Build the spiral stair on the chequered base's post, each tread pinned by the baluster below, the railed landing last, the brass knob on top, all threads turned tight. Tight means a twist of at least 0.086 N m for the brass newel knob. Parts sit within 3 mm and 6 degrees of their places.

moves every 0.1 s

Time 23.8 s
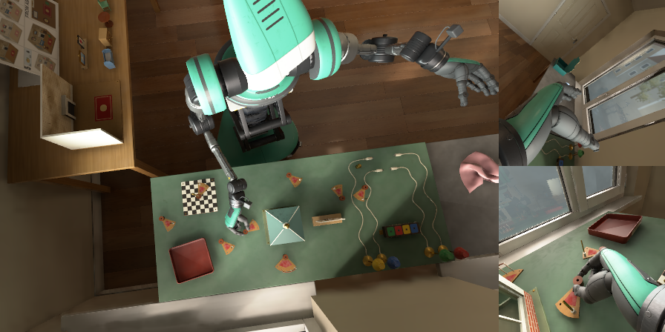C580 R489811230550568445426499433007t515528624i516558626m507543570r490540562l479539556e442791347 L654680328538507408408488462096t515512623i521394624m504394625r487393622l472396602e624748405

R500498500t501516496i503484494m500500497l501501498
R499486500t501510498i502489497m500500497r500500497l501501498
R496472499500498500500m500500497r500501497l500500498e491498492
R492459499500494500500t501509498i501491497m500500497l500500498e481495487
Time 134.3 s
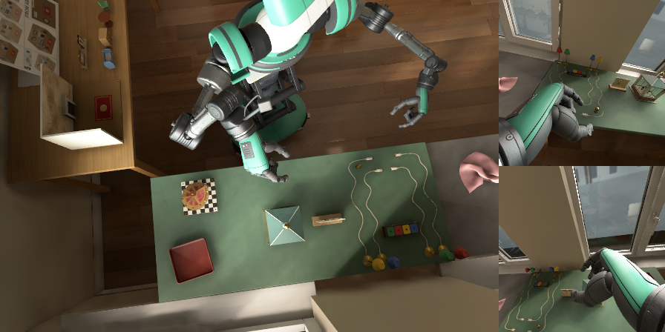C580 R517674278573568493492499400027t515517625i515576625m506544574r490540566l479539560e445718313 L641761340434567466454500589028t515483624i515424625m506457574r490459566l479460559e629761450

B499510531
B499506521
hold
hold
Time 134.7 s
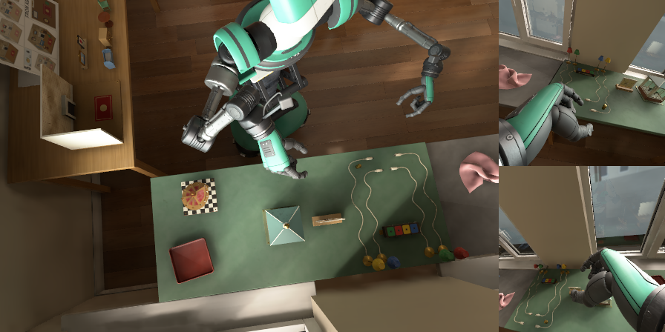C580 R529674280573568498498499400027t515517625i515576625m506544574r490540566l479539560e454718311 L648761351436567462449500586028t515483624i515424625m506457574r490459566l479460559e629761460

hold
hold
hold
hold
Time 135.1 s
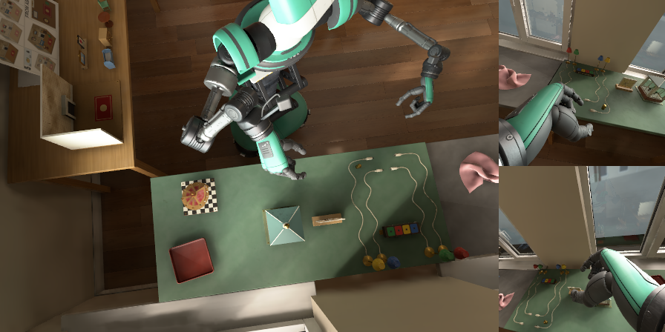C580 R528674279574568498498499400027t515517625i515576625m506544574r490540566l479539560e454718311 L648761350436567462449500586028t515483624i515424625m506457574r490459566l479460559e629761459

hold
hold
R508510501500497502500t500498500i500502500
R517521504499494504500t500495500i500505500
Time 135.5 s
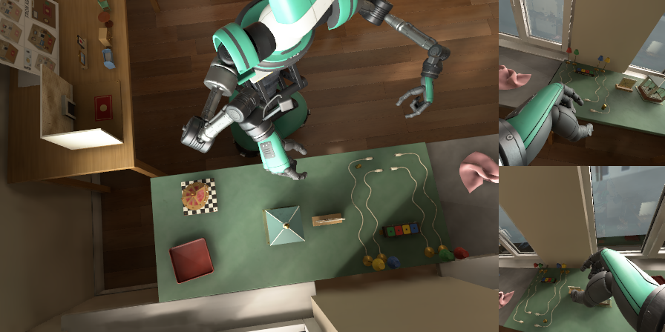C580 R530677280572569500501499400029t515517625i515577625m506544574r490540566l479539560e454719311 L648761350436567462449500586028t515483624i515424625m506457574r490459566l479460559e629761459

R526532506499490507500
R530537507499488508500
R534543507499487509500
R536545507499487509500
